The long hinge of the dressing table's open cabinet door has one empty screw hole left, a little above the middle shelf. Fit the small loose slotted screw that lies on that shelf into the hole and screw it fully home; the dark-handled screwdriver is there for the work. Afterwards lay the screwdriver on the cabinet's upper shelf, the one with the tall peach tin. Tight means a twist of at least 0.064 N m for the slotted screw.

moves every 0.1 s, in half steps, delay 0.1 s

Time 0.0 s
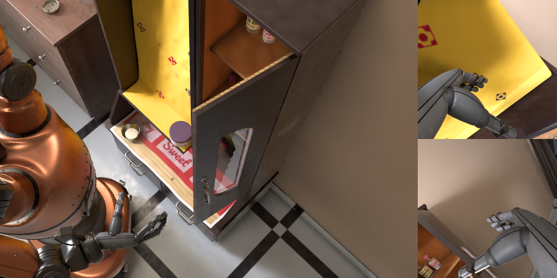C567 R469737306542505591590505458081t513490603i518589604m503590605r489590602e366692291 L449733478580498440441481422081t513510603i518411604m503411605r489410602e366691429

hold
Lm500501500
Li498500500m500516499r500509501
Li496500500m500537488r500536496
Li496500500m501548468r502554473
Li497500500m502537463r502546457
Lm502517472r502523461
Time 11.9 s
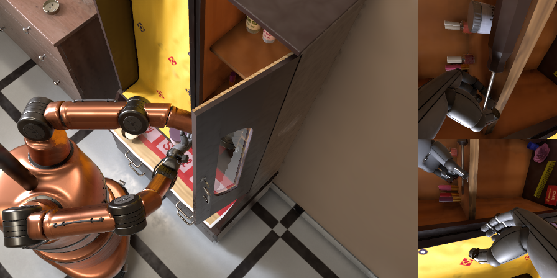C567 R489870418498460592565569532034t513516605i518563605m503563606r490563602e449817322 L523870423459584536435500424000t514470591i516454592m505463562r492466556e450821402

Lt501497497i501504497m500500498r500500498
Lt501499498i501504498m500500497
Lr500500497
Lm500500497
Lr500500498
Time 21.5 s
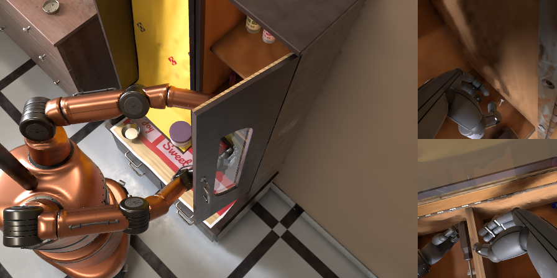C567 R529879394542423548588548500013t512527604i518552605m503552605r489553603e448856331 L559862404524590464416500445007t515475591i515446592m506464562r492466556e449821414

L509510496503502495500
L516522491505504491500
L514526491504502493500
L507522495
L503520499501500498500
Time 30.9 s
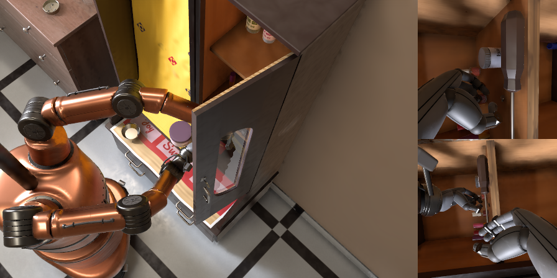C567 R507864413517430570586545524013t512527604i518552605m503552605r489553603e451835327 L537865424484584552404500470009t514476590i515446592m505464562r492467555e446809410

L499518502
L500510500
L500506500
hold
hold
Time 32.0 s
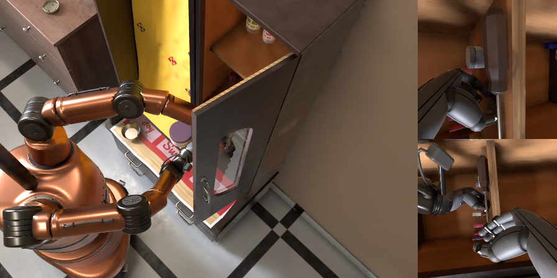C567 R507864413517430570586545524013t512527604i518552605m503552605r489553603e451835327 L536870424484584552404500470002t514471590i515450592m505464562r492467555e447810410

Lt500498500i501505500
Lt500497500i501505500
Lt500501500i500501500
Lt501498498i500502498m500500499r500500499
L500504500t501497498m500500497r500500497
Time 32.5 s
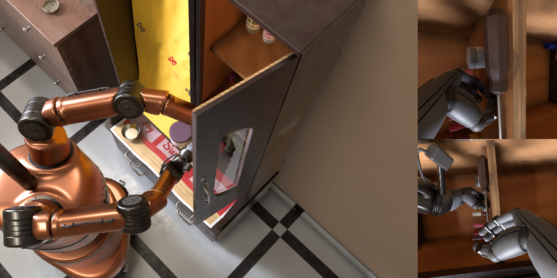C567 R507864413517430570586545524013t512527604i518552605m503552605r489553603e451835327 L536870424484584552404500470000t514470591i516455592m505464562r492467555e447810410

Lt501495498i501503498
Lm500500497
Lm500500497r500500498
Lr500500498
L499498497m500500497r500500498
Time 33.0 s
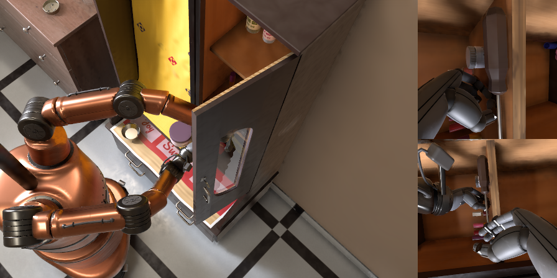C567 R507864413517430570586545524013t512527604i518552605m503552605r489553603e451835327 L536870424484584552405500470000t515470590i516454591m505463559r492467552e447811410

L499492497
L500486500t500497499i500503499m500500498r500499498
L499480502t500498499m500499499r500499499
L500478500i500502499m500499500
L498480499m500500501r500499501
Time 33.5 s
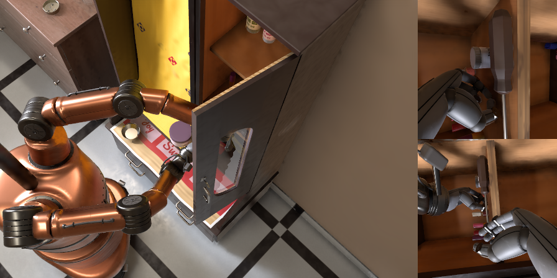C567 R507864413517430570586545524013t512527604i518552605m503552605r489553603e451835327 L536868424484584552404500470000t515469590i516454592m505463555r492466549e446810410

L498484499
L498488499
L500492500
hold
hold
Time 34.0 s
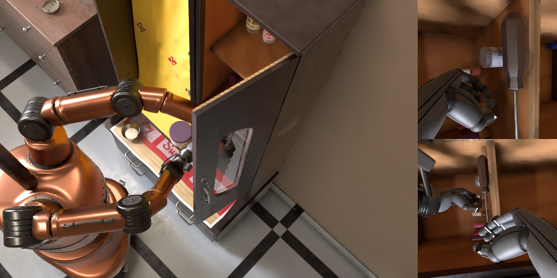C567 R507864413517430570586545524013t512527604i518552605m503552605r489553603e451835327 L536864424484584552404500470000t515469590i516454592m505463556r492465550e446808410

hold
R505502496502502501500 L501470498494496494500
R509504491504506502500 L502446496485492490500
R510506490504506502500 L501446494479490484500
R512506491502506501500 L502464492475486482500
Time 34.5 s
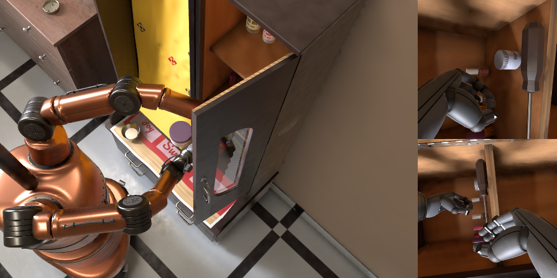C567 R509865411520429568586545522013t512527604i518552605m503552605r489553603e451837327 L537856423488589543406504466000t515469590i516454592m505463556r492465550e444804412

R512506491502506501500 L505476491472486480500
R510506490504506502500 L506482494472486480500
R510506490504506502500 L504486493472486480500
R513506489504508502500 L504486493472486480500
R513506489504508502500 L504486493472486480500
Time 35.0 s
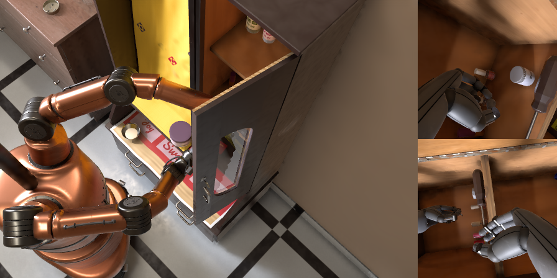C567 R512867409524428565587546519013t512527604i518552605m503552605r489553603e451839327 L539852420499598520412509453000t515469590i516454592m505463556r492465550e442800416

R510506490504506502500 L504486493472486480500
R510506490502506501500 L502486492472486480500
R512506491502506501500 L502486492472486480500
R511506492504506502500 L502486492472486480500e484478509
R509506491504506502500 L502486492472486480500
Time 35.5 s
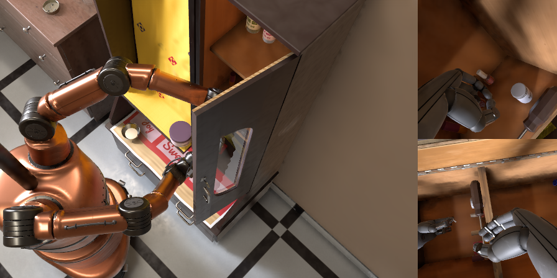C567 R515869406529427562587546515013t512527604i518552605m503552605r489553603e451841327 L540848417516599495421510439000t515469590i516454592m505463556r492465550e438795421

R510504490504506502500 L503486490472486480500
R512506491504506502500 L504486493472486480500
R511508492504506502500 L504488493472486480500
R510506490502506501500 L502488492472486480500
R510504490502506501500 L503490490472486480500
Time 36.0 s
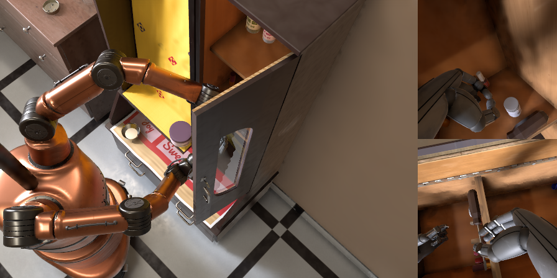C567 R519871403533425557587547511013t512527604i518552605m503552605r489553603e451845327 L542845414537588472433505426000t515469590i516454592m505463556r492465550e433789424

R512506491504506502500 L503488490475484480500
R512506491504506502500 L503490490472486480500
R510506490504508502500 L503488490472486480500
R510506490504508502500 L502492492471486482500
R512506491504506502500 L502494488471486482500
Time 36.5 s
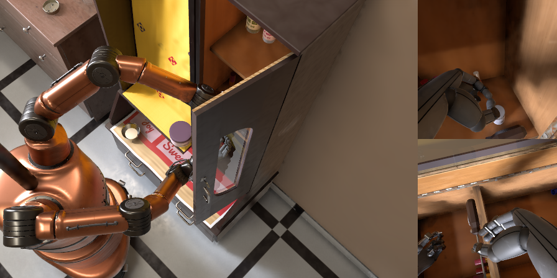C567 R522872401538424553587548507013t512527604i518552605m503552605r489553603e450847328 L543842411555573459443497418000t515469590i516454592m505463556r492465550e431786424

R512506491502506501500 L502496488468488483500
R510506490502506501500 L501496489467488485500
R510506490504506502500 L501500489467488485500
R512504491504506502500 L501502489466490486500
R511504492502506501500 L501506489465490488500
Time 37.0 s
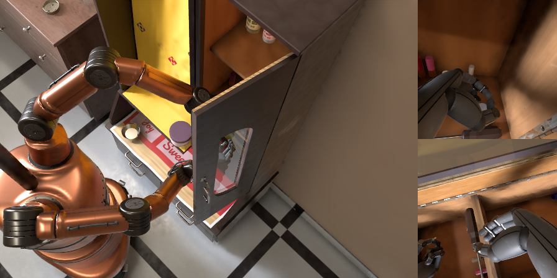C567 R525874398542423549587549503013t512527604i518552605m503552605r489553603e450850329 L544841407570548447451478416000t515469590i516454592m505463556r492465550e430784422

R507504495501504503500 L500504491466490486500
R506504494501504503500 L501504489466490486500
R508504493502504501500 L501502489466490486500
R508504493504506502500 L502502488466490486500
R508504493 L502504488466490486500
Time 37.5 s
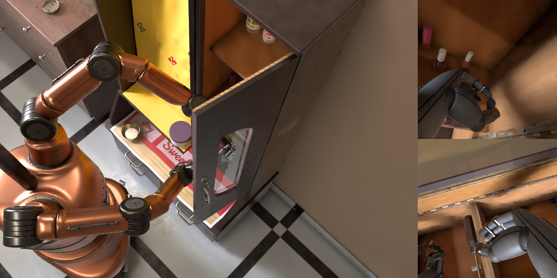C567 R528875396545423546586551500013t512527604i518552605m503552605r489553603e449852329 L545841404579522443455458421000t515469590i516454592m505463556r492465550e431790432

R508504493502504501500 L502504488466490486500
R506504492502504501500 L500504487466490486500
R506504494502504501500 L500504487466490486500
R506502494502504501500 L500504487466490486500
R505502496 L503504486466490486500
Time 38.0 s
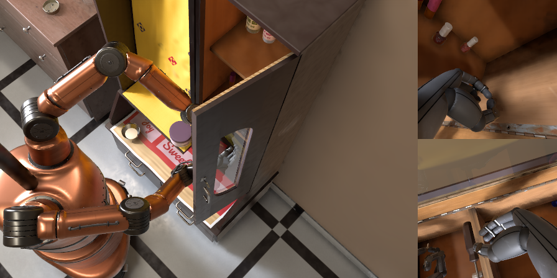C567 R530876394547423543586552498013t512527604i518552605m503552605r489553603e449854330 L546841401586494449456440433000t515469590i516454592m505463556r492465550e434800439

R504502497502502501500 L503504486466490486500
R504502497 L502504483468490487500
R504502497500504500500 L501504482468490487500
R505502496 L501502480472492489500
R504502497502502501500 L501502480478494490500
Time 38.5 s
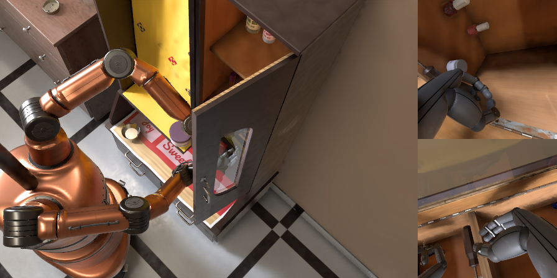C567 R531877393549423541585552496013t512527604i518552605m503552605r489553603e448855331 L547842396588471462454428449000t515469590i516454592m505463556r492465550e438810441

R502500496 L503502477488496493500
R502500496502502501500 L504502472495498497500
R502500496 L501500480
hold
R500498500
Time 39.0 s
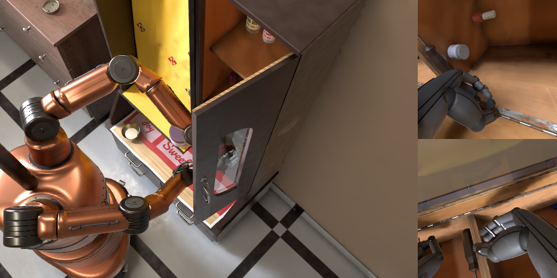C567 R532878392550423539585552496013t512527604i518552605m503552605r489553603e448856331 L547842392588467465453426452000t515469590i516454592m505463556r492465550e440813438

L499498502
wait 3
L498498499
R498498499
hold
R500498500 L500498500
hold
L504498497
L510498494
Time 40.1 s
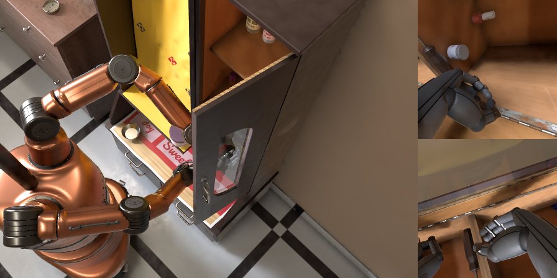C567 R532877392550423539585552496013t512527604i518552605m503552605r489553603e448855331 L548841392588467465453426452000t515469590i516454592m505463556r492465550e440813438

L512498491
L509498491
L506500492
L503500495
L502500496
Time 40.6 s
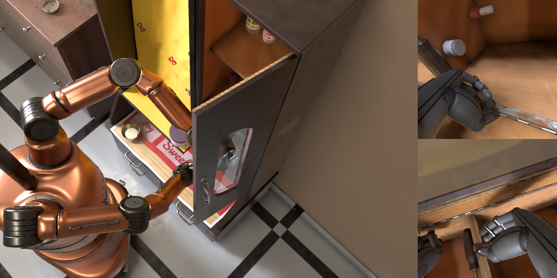C567 R532877392550423539585552496013t512527604i518552605m503552605r489553603e448855331 L550841390588467465453426452000t515469590i516454592m505463556r492465550e441814436

L502498496
hold
hold
hold
L498500499
L499500497
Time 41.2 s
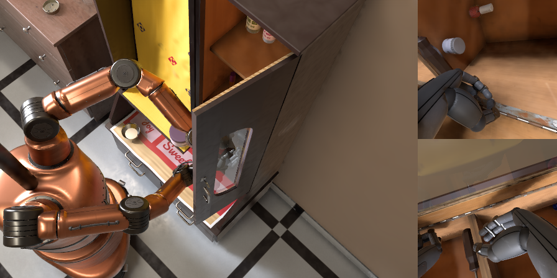C567 R532877392550423539585552496013t512527604i518552605m503552605r489553603e448855331 L550841389588467465453426452000t515469590i516454592m505463556r492465550e442814435

L499500497
L499500497i500503499m500500501
L497500496
L498502495
L497502494
L498502492
Lt500497499i500504498
Lt500496499m500500499
Li501504497r500500499
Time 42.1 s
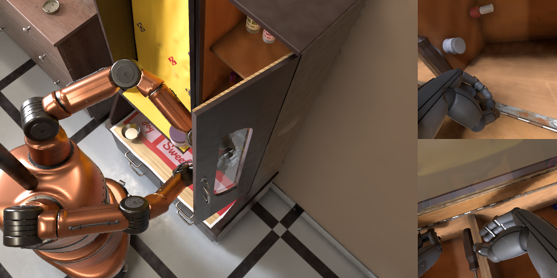C567 R532877393550423540585552496013t512527604i518552605m503552605r489553603e448855331 L550841389588466466453426452000t515469591i516455592m505463556r492465550e442814435

Lt501495498i501505497m500499498r500500498
L499502490
hold
Lm500500499
L500500496
L500498500
L497498501
L496498503
L495498502t500496498
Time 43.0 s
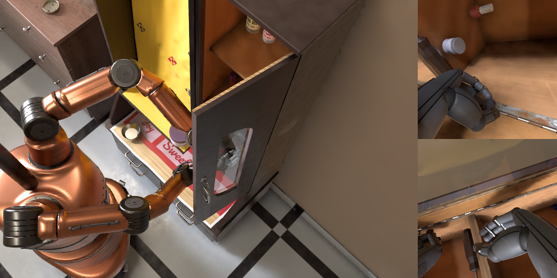C567 R532877392550423539585552496013t512527604i518552605m503552605r489553603e448855331 L550841389588467465453426452000t515469591i516455592m505463554r492465549e442814435

R498498499
L496498503
hold
Lt500497499
R500500500
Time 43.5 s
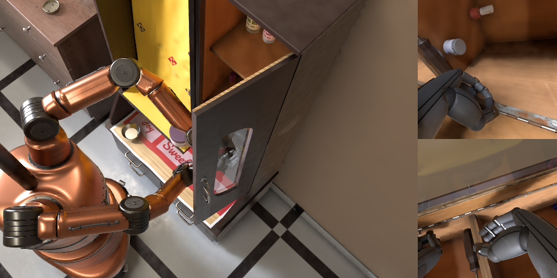C567 R532877392550423540585552496013t512527604i518552605m503552605r489553603e448855331 L550841390588467465453426452000t514467589i516458590m505463554r492465549e441814436

L499500502t500498500i500501500
L494500506t500503500i499495501m500500502r500501503
L488500509t500508502i498489501m500501506r500502505
L479500514t500509501i498488501m500501504r500502506
L473504513r500500505
L471510512m500500502
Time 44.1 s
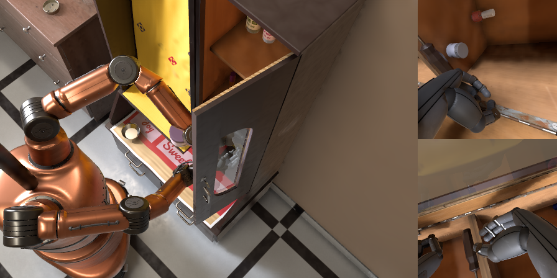C567 R532877392550423539585552496013t512527604i518552605m503552605r489553603e448855331 L547842392588467465453426452006t514474591i515447592m505464559r492467554e439812439

L478510507m500500504
L490504501t500501500
hold
hold
hold
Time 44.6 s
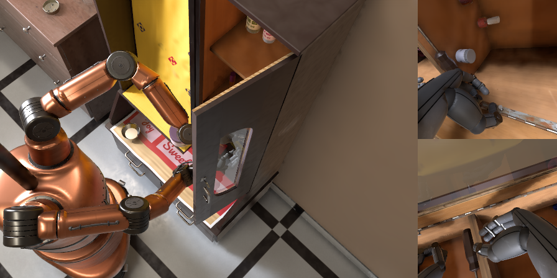C567 R532877392550423539585552496013t512527604i518552605m503552605r489553603e448855331 L543843393588467465453426452010t514476591i514444592m505464562r492466556e438812441

Lt500501501i500499502
Lt501506507i499492508m500500507r500501504
Lt500518513i499481513m498489528r499499521
Lt501525513i501474511m498463541r498477542
Lt499526506i503477504m498451534r498454542
Lt498518501i504488500m500462517r499446525
Lt498510498i503494498m501478502r500467507
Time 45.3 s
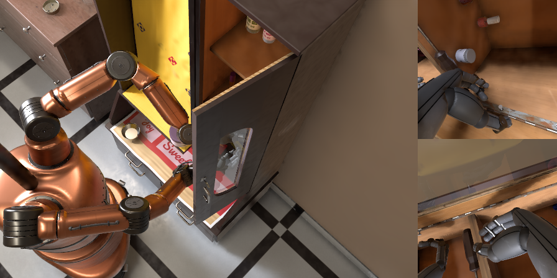C567 R532877392550423539585552496013t512527604i518552605m503552605r489553603e448855331 L543843393588467465453426452061t515500605i514417606m503435603r490449596e438812441

Lm500489500r500485499
Lm500493499r500493499
Lt500501500
hold
L496498503507500504500t500484501i501510500m500512500r500511500
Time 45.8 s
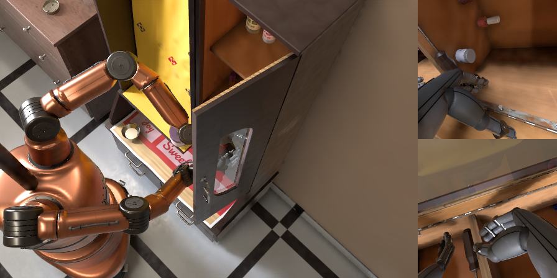C567 R532877392550423539585552496013t512527604i518552605m503552605r489553603e448855331 L543843393588467465453426452081t513510603i517415605m503411605r490412603e438812441

L492496507520502509500r500511500
L486492509531504514500m500512500r500511500
L485492510534502516500t500490500i500508499m500512500r500510499
L486494509534502516500i500511500m500512500r500511500
L488494509534502516500t500493500i500511500m500511500r500511500
